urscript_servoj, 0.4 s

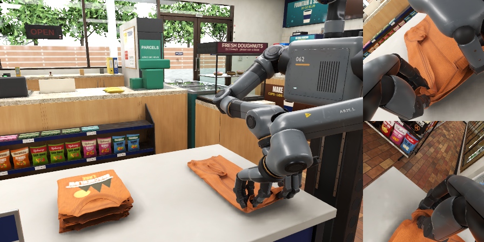R joints 47 25 -68 105 57 -59 -7, 427 136 837, -1 -2 -100, 5 100 -2, 0, tips 18 46 119, 25 59 124, 6 59 124, -13 55 121. L joints 61 58 -75 90 119 -52 -67, 553 136 838, -1 -5 -100, 6 100 -5, 0, tips 18 -46 120, 25 -60 124, 6 -60 124, -13 -55 121. Torso joints 663. Base. Camera 1032 564 1221, -49 -84 -24, -86 51 0
servoj([0.8130, 0.4362, -1.1813, 1.8318, 0.9895, -1.0251, -0.1251]) # right
rq_move(255) # right
set_thumb([0.018, 0.046, 0.119]) # right
set_index([0.025, 0.059, 0.124]) # right
set_middle([0.006, 0.059, 0.124]) # right
set_ring([-0.013, 0.055, 0.121]) # right
servoj([1.0708, 1.0191, -1.3040, 1.5676, 2.0843, -0.9075, -1.1775]) # left
rq_move(255) # left
set_thumb([0.018, -0.046, 0.120]) # left
set_index([0.025, -0.060, 0.124]) # left
set_middle([0.006, -0.060, 0.124]) # left
set_ring([-0.013, -0.055, 0.121]) # left
set_torso([0.663])
set_base([0.000, 0.000, 0.0000])

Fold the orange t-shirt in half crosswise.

servoj([0.8184, 0.4776, -1.1392, 1.9071, 1.0114, -1.0473, -0.1117]) # right
set_thumb([0.021, 0.067, 0.108]) # right
set_index([0.023, 0.041, 0.116]) # right
set_middle([0.006, 0.050, 0.120]) # right
set_ring([-0.013, 0.054, 0.121]) # right
servoj([1.1107, 1.0510, -1.2940, 1.6255, 2.0669, -0.9256, -1.1089]) # left
set_thumb([0.021, -0.067, 0.108]) # left
set_index([0.023, -0.041, 0.116]) # left
set_middle([0.006, -0.052, 0.121]) # left
set_base([0.000, 0.000, -0.0002])
